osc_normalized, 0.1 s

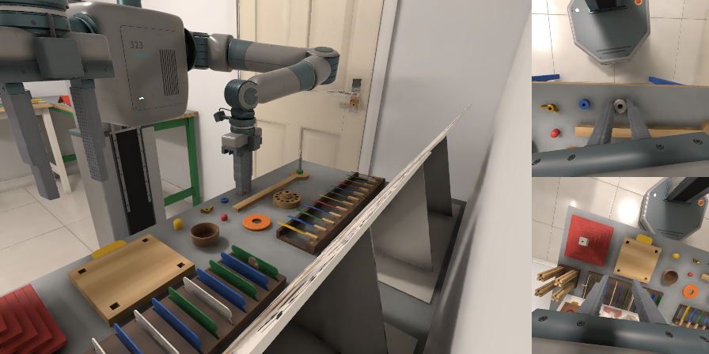R 443 -421 213, 0 0 -100, 0 100 0, 50. L 401 19 14, 0 0 -100, -2 100 0, 26. Base. Camera 809 -586 356, -45 81 -39, 87 49 2

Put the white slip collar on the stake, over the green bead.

[0.000, 0.000, 0.000, 0.000, 0.000, 0.000, 0.22, 0.004, 0.009, 0.083, 0.000, 0.000, 0.000, 0.74, 0.000, 0.000, 0.000]
